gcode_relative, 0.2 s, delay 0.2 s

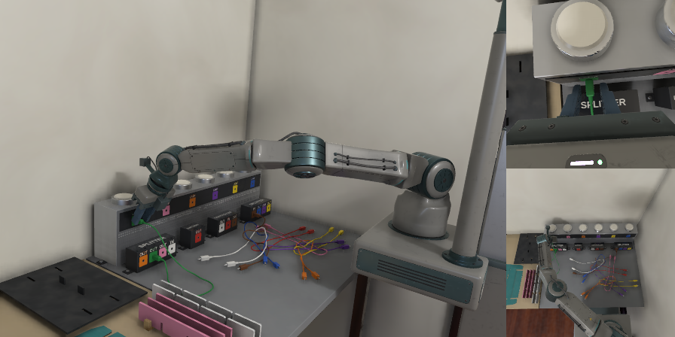R 735 424 137, 51 1 -86, 0 -100 -1, 30. Camera -157 1229 573, 53 -82 -22, -83 -56 8

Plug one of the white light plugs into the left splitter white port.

G91 G1 X-19.1 Y-7.7 Z11.0 A0.0 B0.0 C3.1 S29.9
